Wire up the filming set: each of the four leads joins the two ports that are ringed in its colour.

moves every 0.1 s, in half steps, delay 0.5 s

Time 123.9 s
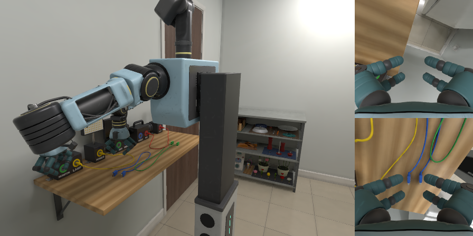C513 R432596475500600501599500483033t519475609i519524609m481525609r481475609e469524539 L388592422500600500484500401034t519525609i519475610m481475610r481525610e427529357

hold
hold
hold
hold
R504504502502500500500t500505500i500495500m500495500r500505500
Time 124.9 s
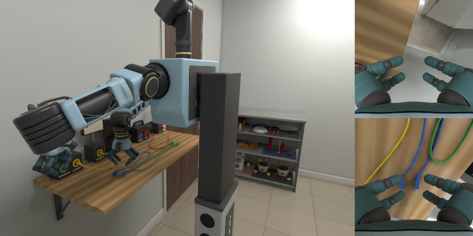C513 R435607472500600500599500485032t519476609i519524609m481525609r481475609e470530536 L388591422500600500484500401034t519525609i519475610m481475610r481525610e427529357

R512532502512502498500t500503498i500495497m500495497r500505497
R508534500t500508496i500488493m500488493r500512493
R508532500t500498503i500505504m500504504r500496504
R510526500502500500500
R520518498
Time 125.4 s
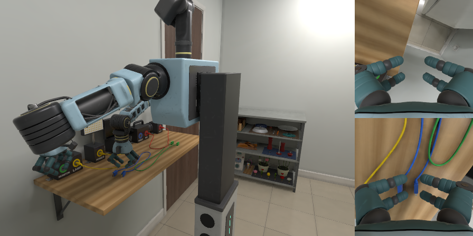C513 R436611472501600509598500483017t519483607i519516607m481517608r481483607e468531532 L388592422500600499484500401034t519525609i519475610m481475610r481525610e427529357

R530510496
R542504495
R546500493
R542498495
R536498494
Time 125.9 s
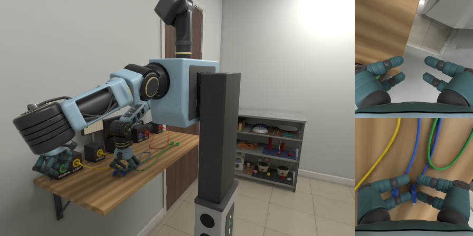C513 R438616472502599512598500482014t519485609i519515608m481515608r481485608e468533529 L388591422500600499484500401034t519525609i519475610m481475610r481525610e427529357

hold
R514500498
hold
hold
hold
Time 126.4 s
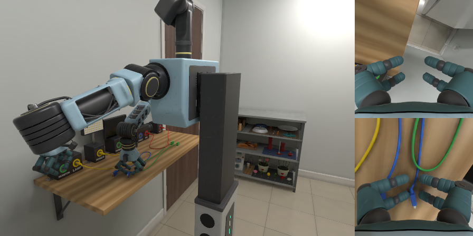C513 R445617471502599512598500482016t519484609i519516609m481516609r481484609e469534531 L388591422500600499484500401034t519525609i519475610m481475610r481525610e427529357

hold
R502494500t500491500i500509500m500509500r500492500
R502486500
R502476500498500500500
R500466500494500502500i500503500m500503500r500496500
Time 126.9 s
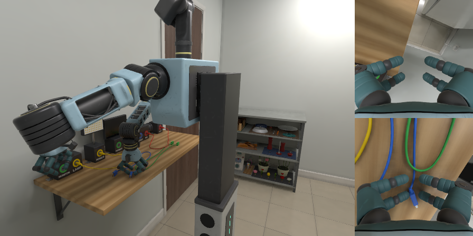C513 R447617470502599512598500482016t519484609i519516609m481516609r481484609e469534531 L388592422500600499484500401034t519525609i519475610m481475610r481525610e427529357

R498458502488500502500
R494454502482500504500
R492460502482500504500
R494468502484500504500
R496480502
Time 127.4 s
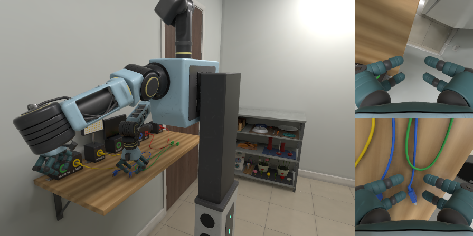C513 R447614470502599511598500482033t519475609i519524609m481524609r481476609e469533532 L388592422500600500484500401034t519525609i519475610m481475610r481525610e427529357

hold
hold
hold
hold
R500506500500492490500t500505500i500495500m500495500r500505500
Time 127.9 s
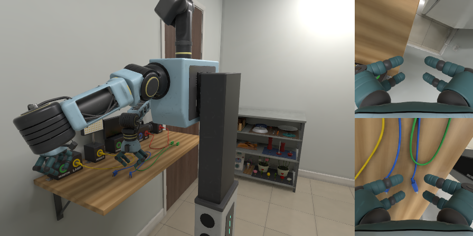C513 R445607470500600501598500482033t519475609i519524609m481524609r481475609e471530539 L388591422500600500484500401034t519525609i519475610m481475610r481525610e427529357

R498514500502484480500
R494520500506476472500t500505500i500495500m500495500r500505500
R490522498508472468500t500505500i500495500m500495500r500505500
R490522498510470466500t500505500i500495500m500495500r500505500
R490522496510470466500t500502499i500497499m500497499r500503499
R492522498512472468500t500508495i500488493m500488493r500512493
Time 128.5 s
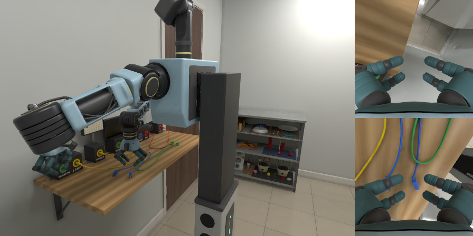C513 R445607470502600500599498484029t519477609i519523609m481523609r481477609e471531538 L388591422500600499484499401034t519525609i519475610m481475610r481525610e427529357

R494522498512474472500t500503498i500496498m500496498r500504498
R496520498508482480500t500507496i500491494m500491494r500509494
R498516498t500497503i500504504m500504504r500496504
R504512500
R506506502
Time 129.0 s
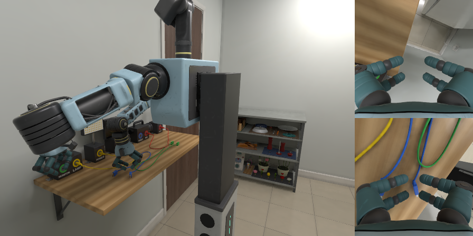C513 R443612470523597509597476502017t519484609i519516608m481516609r481483609e467533526 L388592422500600499484499401034t519525609i519475610m481475610r481525610e427529357

R510502502m500505503
R512502504m500504502r500498501
R514502504i500501500m500504502
R516502504502500498500m500503502
R516502504502500494500
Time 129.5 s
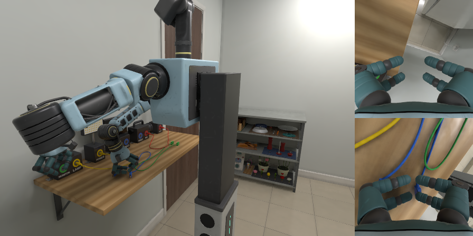C513 R442615470533593516593465510011t519486608i519513608m481512607r481487608e466535519 L388592422500600499484500401034t519525609i519475610m481475610r481525610e427529357

R518504502m500502502
R516506502
R518508504500500502500m500501502
R516510504498500514500
R514508502496498524500m500500501r500501500
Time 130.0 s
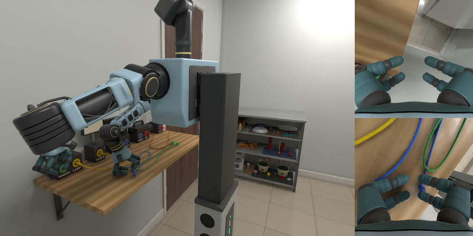C513 R444615470533593516593465510014t519485609i519515609m481516609r481484609e467535519 L388592422500600500484500401034t519525609i519475610m481475610r481525610e427529357

R512508502494496534500t500501500m500499499
R510508502493494542500
R508508502493494546500m500499499
R508508500493494544500
R506506500494496532500m500500501
